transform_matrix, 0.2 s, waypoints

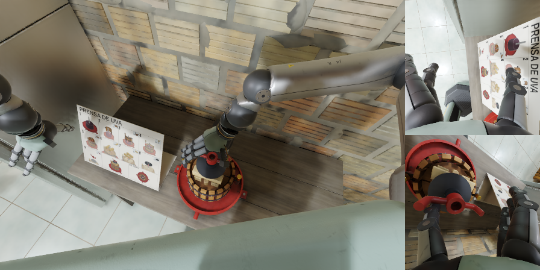R 406 -61 293, 0 38 -92, -1 92 38, 126, tips 0 -74 145, 23 74 146, 0 74 147, -23 70 150. L 504 437 333, 26 33 -91, 77 -64 0, 126, tips 0 76 145, 23 -102 129, 0 -74 146, -23 -101 130. Base. Camera 125 -11 868, 54 -8 -84, -15 -99 0
right matrix: -1.000 -0.010 0.002 0.406 -0.008 0.924 0.382 -0.061 -0.005 0.382 -0.924 0.293; gripper: 0.126; thumb: 0.000 -0.074 0.145; index: 0.023 0.074 0.146; middle: 0.000 0.074 0.147; ring: -0.023 0.070 0.150
left matrix: 0.578 0.772 0.265 0.504 0.699 -0.635 0.328 0.437 0.421 -0.004 -0.907 0.333; gripper: 0.126; thumb: 0.000 0.076 0.145; index: 0.023 -0.102 0.129; middle: 0.000 -0.074 0.146; ring: -0.023 -0.101 0.130
base: 0.000 0.000 0.000

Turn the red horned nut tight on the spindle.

right matrix: -1.000 -0.007 -0.001 0.375 -0.007 0.925 0.379 -0.039 -0.002 0.379 -0.925 0.292; thumb: 0.000 -0.076 0.145; index: 0.023 0.075 0.146; middle: 0.000 0.074 0.146; ring: -0.023 0.075 0.147
left matrix: 0.578 0.772 0.264 0.504 0.699 -0.635 0.328 0.438 0.421 -0.005 -0.907 0.332; middle: 0.000 -0.074 0.147; ring: -0.023 -0.102 0.129
base: 0.000 0.000 -0.001
